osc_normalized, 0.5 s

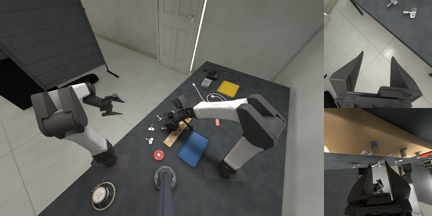R 273 4 29, -7 70 -71, -99 -10 0, 37. L 340 298 112, 35 -50 -79, -92 -2 -39, 75. Camera -83 7 641, 64 6 -76, 9 -100 0

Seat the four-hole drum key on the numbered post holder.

[-0.002, -0.002, 0.061, -0.005, 0.011, -0.009, 0.29, 0.000, 0.000, 0.000, 0.000, 0.000, 0.000, -1.00]
